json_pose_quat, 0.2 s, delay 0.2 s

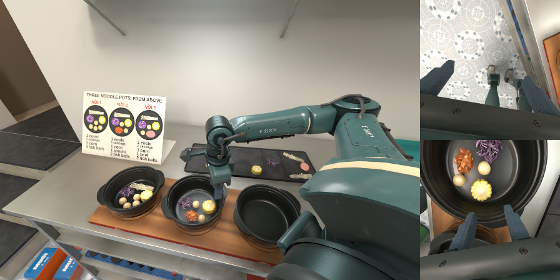R 353 -277 109, 2 0 -100, 90 -43 2, 45. L 508 260 242, 0 0 -100, 0 -100 0, 110. Base. Head -38 35. Camera 99 -54 526, 65 -51 -57, -62 -79 0
{"right": {"position": [0.353, -0.277, 0.109], "rotation": [0.005, 0.846, 0.533, 0.008], "gripper": 0.045}, "left": {"position": [0.508, 0.260, 0.242], "rotation": [0.000, 1.000, 0.000, 0.000], "gripper": 0.110}, "base": [0.000, 0.000, 0.000], "head": [-0.665, 0.609]}

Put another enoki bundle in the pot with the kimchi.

{"right": {"position": [0.347, -0.376, 0.121], "rotation": [0.004, 0.892, 0.453, 0.008]}, "left": {"position": [0.508, 0.259, 0.242]}}
